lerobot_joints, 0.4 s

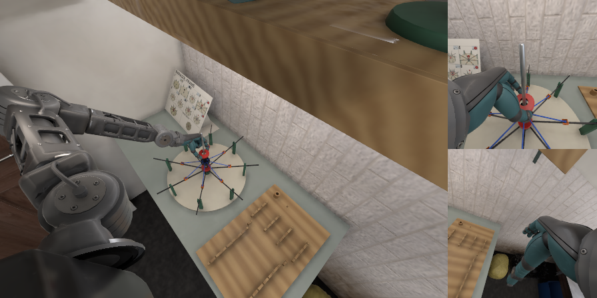R joints 111 36 -80 135 -99 100 -83, 362 -49 1300, 0 0 -100, 100 0 0, 96, tips 15 -12 123, 21 106 124, 4 106 125, -13 107 122. L joints 77 119 -121 110 92 -2 32, 309 588 971, 32 -39 -86, -77 -64 0, 28, tips 16 -17 124, 15 -76 125, 6 -45 65, -10 -42 58. Torso joints 482. Base. Camera 190 70 1641, 25 58 -78, 92 -40 0
{"right_j1.pos": 110.7, "right_j2.pos": 35.6, "right_j3.pos": -79.8, "right_j4.pos": 134.8, "right_j5.pos": -99.0, "right_j6.pos": 99.6, "right_j7.pos": -82.8, "right_grip.pos": 100, "right_thumb_x.pos": 15.0, "right_thumb_y.pos": -12.1, "right_thumb_z.pos": 123.1, "right_index_x.pos": 21.1, "right_index_y.pos": 105.7, "right_index_z.pos": 124.2, "right_middle_x.pos": 4.0, "right_middle_y.pos": 106.3, "right_middle_z.pos": 125.3, "right_ring_x.pos": -12.5, "right_ring_y.pos": 106.7, "right_ring_z.pos": 121.6, "left_j1.pos": 76.9, "left_j2.pos": 119.1, "left_j3.pos": -121.0, "left_j4.pos": 110.3, "left_j5.pos": 91.7, "left_j6.pos": -1.8, "left_j7.pos": 32.1, "left_grip.pos": 29, "left_thumb_x.pos": 15.5, "left_thumb_y.pos": -17.1, "left_thumb_z.pos": 124.3, "left_index_x.pos": 14.9, "left_index_y.pos": -76.1, "left_index_z.pos": 125.1, "left_middle_x.pos": 6.2, "left_middle_y.pos": -44.7, "left_middle_z.pos": 64.8, "left_ring_x.pos": -9.9, "left_ring_y.pos": -41.8, "left_ring_z.pos": 57.8, "t1.pos": 482.4, "forward.pos": 0.0, "left.pos": 0.0, "turn_left.pos": 0.0}

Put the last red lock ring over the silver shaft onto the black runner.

{"right_j1.pos": 110.9, "right_j2.pos": 35.6, "right_j3.pos": -79.5, "right_j4.pos": 134.6, "right_j5.pos": -98.6, "right_j6.pos": 99.8, "right_j7.pos": -83.0, "right_grip.pos": 100, "right_thumb_x.pos": 14.9, "right_thumb_y.pos": -12.0, "right_thumb_z.pos": 123.1, "right_index_x.pos": 21.1, "right_index_y.pos": 105.6, "right_index_z.pos": 124.3, "right_middle_x.pos": 3.9, "right_middle_y.pos": 106.3, "right_middle_z.pos": 125.3, "right_ring_x.pos": -12.6, "right_ring_y.pos": 106.7, "right_ring_z.pos": 121.6, "left_j1.pos": 85.0, "left_j2.pos": 121.6, "left_j3.pos": -125.4, "left_j4.pos": 109.6, "left_j5.pos": 100.3, "left_j6.pos": -5.6, "left_j7.pos": 20.7, "left_grip.pos": 14, "left_thumb_x.pos": 14.5, "left_thumb_y.pos": -24.1, "left_thumb_z.pos": 123.3, "left_index_x.pos": 15.9, "left_index_y.pos": -69.0, "left_index_z.pos": 124.3, "left_middle_x.pos": 6.2, "left_middle_y.pos": -44.7, "left_middle_z.pos": 64.7, "left_ring_x.pos": -9.9, "left_ring_y.pos": -42.8, "left_ring_z.pos": 56.8, "t1.pos": 479.4, "forward.pos": 0.0, "left.pos": 0.0, "turn_left.pos": 0.0}
